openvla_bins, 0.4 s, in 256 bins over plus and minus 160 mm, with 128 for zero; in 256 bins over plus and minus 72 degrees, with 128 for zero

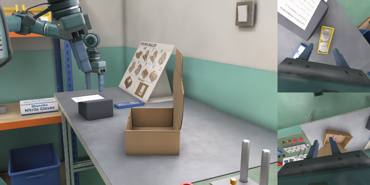R -134 -67 716, 25 91 33, -39 -22 89, 36. L -195 -21 1311, 2 97 22, -78 -12 62, 68. Base. Camera 358, -1 -97 -22

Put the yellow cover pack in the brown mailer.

128 128 128 128 128 128 83 127 133 133 128 125 128 157 128 128 128
